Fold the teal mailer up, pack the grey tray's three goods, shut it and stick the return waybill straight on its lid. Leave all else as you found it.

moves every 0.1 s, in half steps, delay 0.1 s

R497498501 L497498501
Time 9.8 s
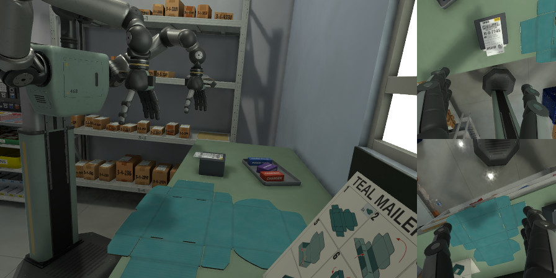C513 R450536453500600500539500592126t500425645i523574647m500574647r477574647e379450429 L490537544500600500462500408126t500576645i523426647m500426647r477426647e448453606

R497494501 L497492501
R498480499e504484501 L498478499e502482494
R498462499e504466501 L498462499e502466494
R496452500e504458501 L496454500e502458494
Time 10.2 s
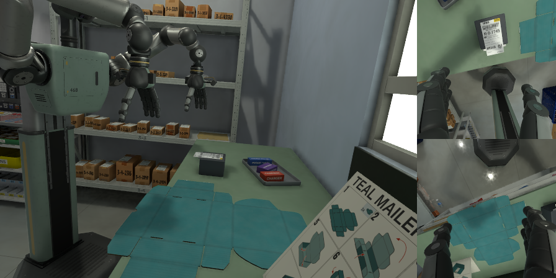C513 R450533453500600500539500592126t500425645i523574647m500574647r477574647e379448429 L491534544500600500462500408126t500576645i523426647m500426647r477426647e448451605

R495454502e503460503 L496454500e502460494
R497460501e506462502 L497458501e502462494
R498474499e507470499 L497474501e506470496
hold
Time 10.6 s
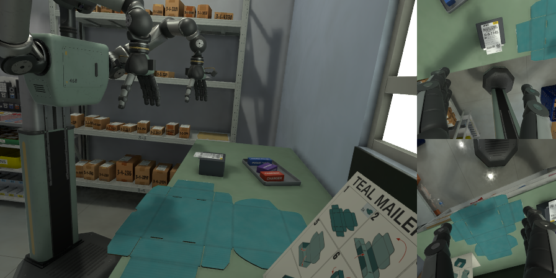C513 R450523453500600500539500592126t500425645i523574647m500574647r477574647e379439429 L490524544500600500462500408126t500576645i523426647m500426647r477426647e448442605

hold
hold
L498496499
hold
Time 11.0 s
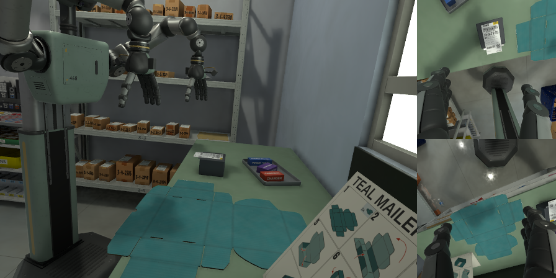C513 R450523453500600500539500592126t500425645i523574647m500574647r477574647e379437429 L490524544500600500462500408126t500576645i523426647m500426647r477426647e448440606

B500499501
B501493503
B504483507
B506473512
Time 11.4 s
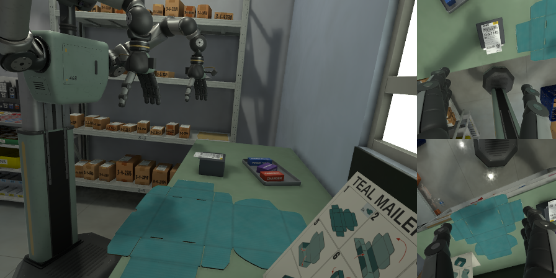C513 R450523452500600499538501593126t500425645i523574647m500574647r477574647e379437428 L490524544500600500462500407126t500576645i523426647m500426647r477426647e448440605

B508465516
B510457519
B512450523
B513444526
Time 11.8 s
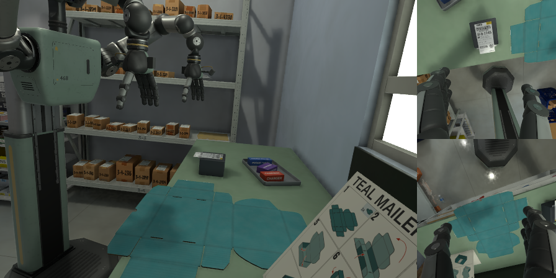C513 R452523440500600500533500594126t500425645i523574647m500574647r477574647e382437415 L487524534500600500467500406126t500576645i523426647m500426647r477426647e442440594

B514440528
B514437529
B515435530
B515435529
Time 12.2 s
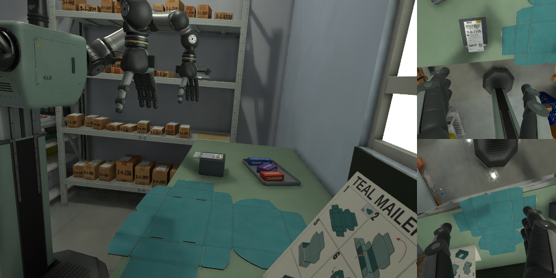C513 R456523423500600500525500597126t500425645i523574647m500574647r477574647e388437392 L482524520500600500476500403126t500576645i523426647m500426647r477426647e433440576

B515436529
B514439528
B514442527
B512448524
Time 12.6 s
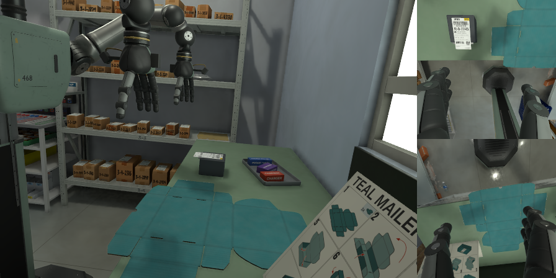C513 R461523405500600500516500599126t500425645i523574647m500574647r477574647e397437368 L479524503500600500484500401126t500576645i523426647m500426647r477426647e425440556

B510454521
B508462517
B507470514
B504480509
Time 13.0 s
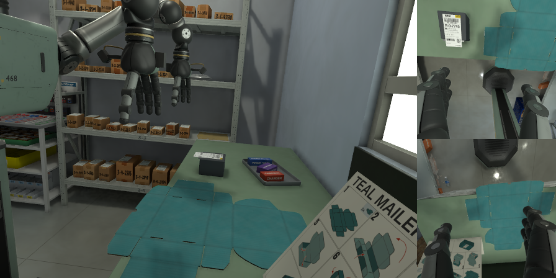C513 R466523393500600500510500600126t500425645i523574647m500574647r477574647e404437351 L478524492500600500490500400126t500576645i523426647m500426647r477426647e420440540

B502490505
hold
hold
hold
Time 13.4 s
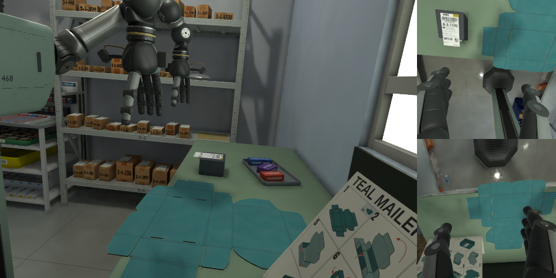C513 R467523391500600500509500600126t500425645i523574647m500574647r477574647e407437347 L478524491500600500492500400126t500576645i523426647m500426647r477426647e419440536

hold
hold
hold
Lt500504498i500495498m500495498r500495498
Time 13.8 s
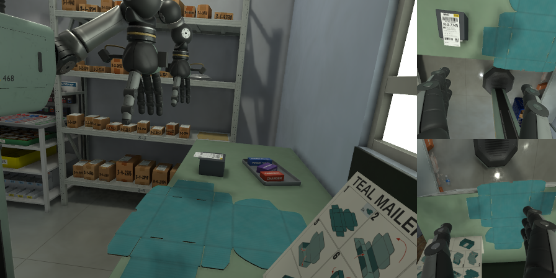C513 R467523391500600500509500600126t500425645i523574647m500574647r477574647e407437347 L478524491500600500492500400126t500576645i523426647m500426647r477426647e419440536

Lt500514492i500486493m500486493r500486493
Lt500522484i500479487m500479487r500479487
Lt500522482i500480487m500480487r500480487
Lt500517486i500484488m500484488r500484488
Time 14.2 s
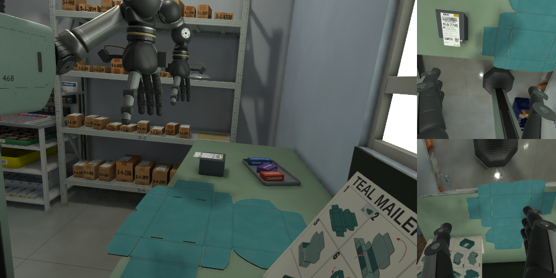C513 R467523391500600500509500600126t500425645i523574647m500574647r477574647e407437347 L478524491500600500492500400126t500590636i523410638m500410638r477410638e419440536

Lt500510491
hold
hold
hold
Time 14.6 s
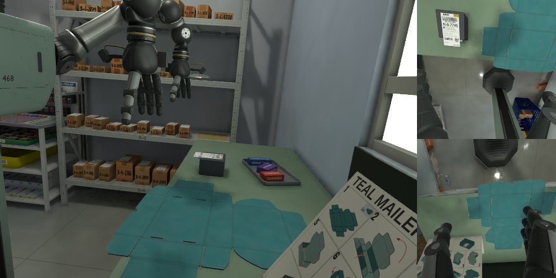C513 R467523391500600500509500600126t500425645i523574647m500574647r477574647e407437347 L478524491500600500492500400126t500602625i523398629m500398629r477398629e419440536

Rt500495498i500505498m500505498r500505498
Rt500486491i500515492m500515492r500515492
Rt500478484i500523486m500523486r500523486
Rt500477482i500523485m500523485r500523485
Ri500516488m500516488r500516488
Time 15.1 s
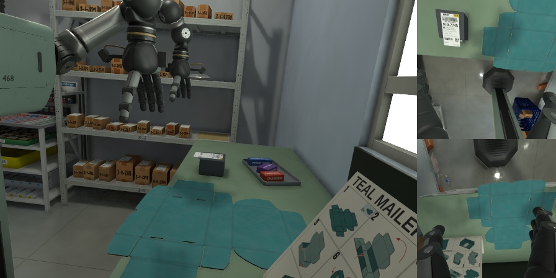C513 R467523391500600500509500600126t500410636i523591637m500591637r477591637e407437347 L478524491500600500492500400126t500602625i523398629m500398629r477398629e419440536

hold
Ri500503497m500503497r500503497
hold
R497506501500496500500t500503502i500498501m500498501r500498501 L499502497499496502500t500499501i500502501m500502501r500502501
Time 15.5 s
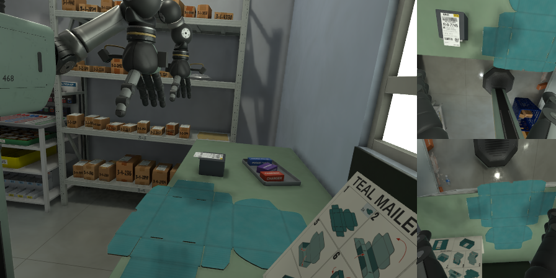C513 R467523391500600500509500600126t500398626i523602629m500602629r477602629e407437347 L478524491500600500492500400126t500602625i523398629m500398629r477398629e419440536

R505540509500474500500t500507506i500494504m500494504r500494504 L506520490495476513500t500495505i500506504m500506504r500506504
R515576517500452500500t500510508i500491505m500491505r500491505 L514542482491454527500t500492508i500509506m500509506r500509506
R522594522500444500500t500510509i500490507m500490507r500490507 L521552480489444532500t500489510i500511507m500511507r500511507e553542459
R521596523500440500500t500504504i500494503m500494503r500494503 L524552482489442532500t500488510i500512508m500512508r500512508e546540460
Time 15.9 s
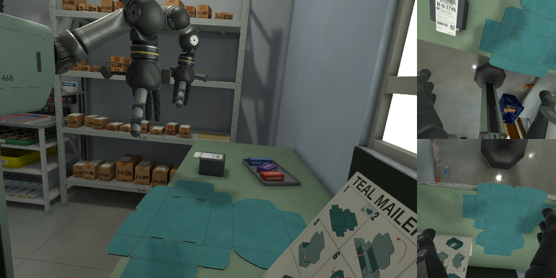C513 R469535394500600500484500599126t500405631i523595633m500595633r477595633e411440348 L480531488487599494516496401126t500598630i523405634m500405634r477405634e424444533

R516592524501440498500t500504504i500496503m500496503r500496503e544552520 L521546485490444530500t500487509i500510506m500510506r500510506
R515590523501442498500t500502501i500498501m500498501r500498501e545562516 L519544486490444530500t500487508i500510506m500510506r500510506
R515592521501442498500t500503502i500498502m500498502r500498502e546568519 L520544487487444532500t500487508i500510506m500510506r500510506
R517594522501440498500e544568524 L523544485487444532500t500489506i500511506m500511506r500511506e536562474
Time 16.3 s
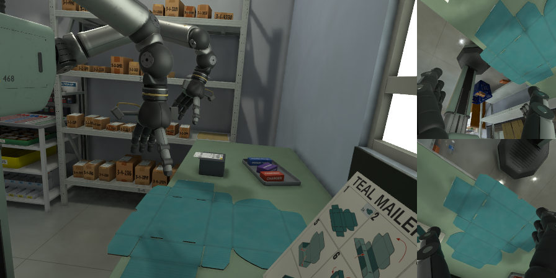C513 R474556399500600500442500582126t500409635i523590637m500590637r477590637e420451353 L485541484470592476557498418126t500584640i523418642m500418642r477418642e434455526

R519594523501442498500i500499501m500499501r500499501e539572526 L526544489489444532500t500490504i500510504m500510504r500510504e531562476
R518592520500442500500e536572529 L527542491489444532500t500491502i500510502m500510502r500510502e527566485
R517592522500440500500e534576533 L527542491489444532500i500510501m500510501r500510501e525572491
R517592522501442498500e530580533 L527540491489444532500i500510500m500510500r500510500
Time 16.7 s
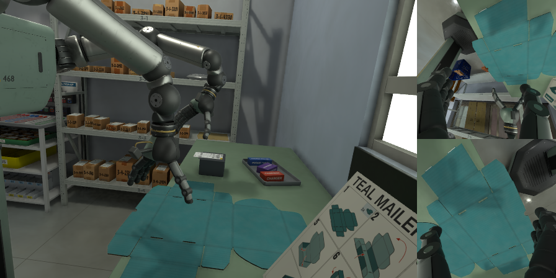C513 R478577404499600500412499548126t500410636i523589638m500589638r477589638e429466358 L491551482463580453586510450123t500572645i523431647m500431647r477431647e440468523

R514590519501446498500e524580531 L529540492489444532500t500496500i500510500m500510500r500510500e516578498
R513590516501450498500e519584529 L532540491489442532500t500494500i500510500m500510500r500510500e509578504
R506578511501470498500e512572524 L531540493489442532500t500491500i500511500m500511500r500511500e507582499
R499562502 L532540491489442532500t500490500i500511500m500511500r500511500e503580499
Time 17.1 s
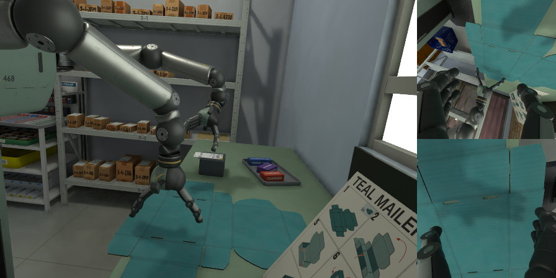C513 R482597409500600500401500512126t500410636i523589638m500589638r477589638e434483365 L499560480469567433594531487105t500566645i523444647m500444647r477444647e443484523

R497546497 L533540492489442532500t500490500i500511500m500511500r500511500e501576503
R496530499 L535538493489444532500t500490500i500511500m500511500r500511500
R496516499 L536538491489444532500t500491499i500505500m500505500r500505500
R496516499 L541540488489444532500t500490499i500505500m500505500r500505500
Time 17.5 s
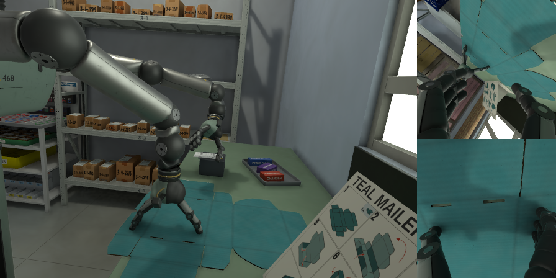C513 R482604409500600500401500510126t500410636i523590637m500590637r477590637e435490367 L508569478486555417581554523081t500555646i523457647m500457647r477457647e443500523

Ri500498501m500498501r500498501 L542542491491444533500t500489500i500504500m500504500r500504500
L543542489491444533500t500489500e498544467
Ri500497501m500497501r500497501 L545542490492442531500t500498500e497534475
L546540493492444531500t500489499i500508499m500508499r500508499e500522472
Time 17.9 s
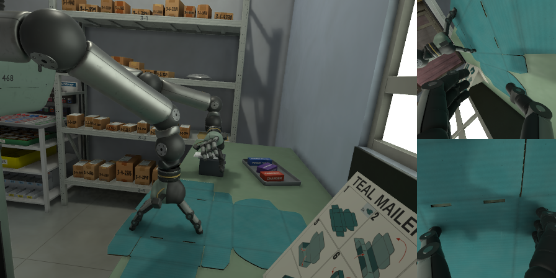C513 R482605409500600500401500510126t500410636i523590637m500590637r477590637e435491367 L518579476511548413549574547066t500544645i523461647m500461647r477461647e443512516

Rt500501500r500497502 L535532493492456525500t500499500i500501500m500501500r500501500e501512475
Ri500497502m500497502r500497502 L527522491495468517500t500497500e500506489
Rt500502501i500499500m500499500r500499500 L525520493496472516500e497508507
Rt500506504i500498501m500498501r500497501 L524516494497474514500t500499500e493514519
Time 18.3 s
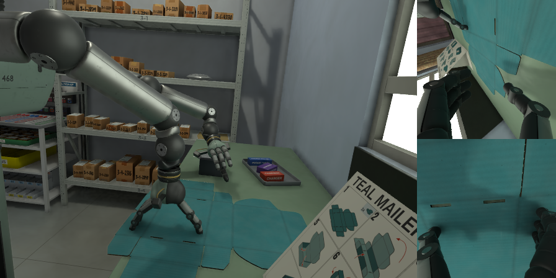C513 R482605409500600500401500510126t500410635i523590636m500590636r477590636e435491367 L526586475529547417518583553060t500541645i523463647m500463647r477463647e443515511

Rt500512507i500494503m500494503r500494503 L516512498498482510500e493514519
Rt500520511i500490506m500490506r500490506 Le496508511
Rt500525511i500488506m500488506r500488506 L499496497500498500500
Rt500523510
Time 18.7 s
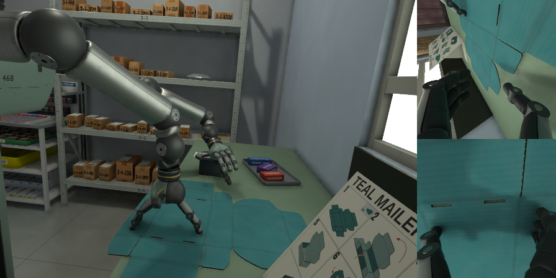C513 R482604409501600500401501510126t500412637i523589636m500589636r477589636e435491367 L529589475534548419507584553060t500540645i523463647m500463647r477463647e442517514

Rt500519508i500491505m500491505r500491505
Rt500514507i500493504m500493504r500493504
Rt500512506i500494503m500495503r500494503
Rt500510505i500495503m500495503r500495503
R494514500t500509504i500496502m500496502r500496502
R489512500t500508504i500497502
R476512501
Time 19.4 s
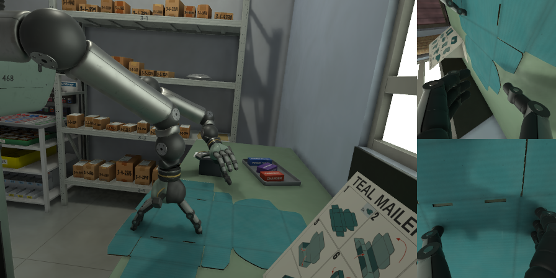C513 R483604409501600500401501510126t500413637i523588637m500588637r477588637e435490367 L529588475535548419507584553060t500540645i523463647m500463647r477463647e443516513

R460512503t500510506i500496503m500496503r500496503
R445512504499498502500t500511506i500496502m500497502r500497502
R434512504i500498501
R434512504t500508504
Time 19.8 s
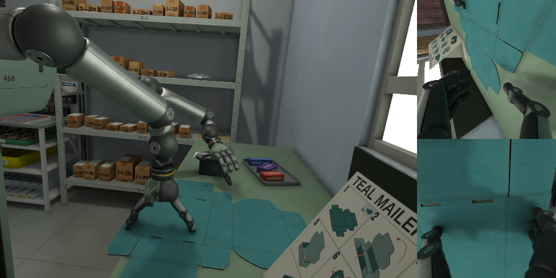C513 R476604410501600500400501509126t500412637i523583640m500584639r477584639e434489364 L529589475535548419507584553060t500540645i523463647m500463647r477463647e443516513

R436512503t500505503i500502500m500502500r500502500
R444510501t500503502i500503499m500503499r500503499
R456508502t500499500i500504498m500504498r500504498
R472506500
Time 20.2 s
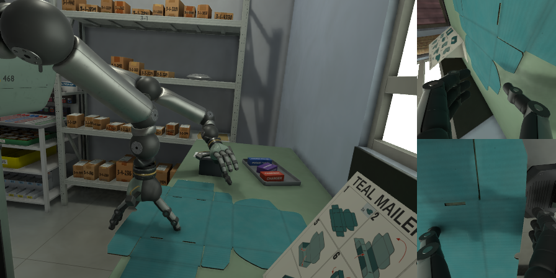C513 R466605410502600500400502509126t500408635i523585639m500586639r477586639e433489359 L529588475535548419507584553060t500540645i523463647m500463647r477463647e443516513

R501498498500500500500t500503502
Rt500505503
Rt500505503
Ri500501500
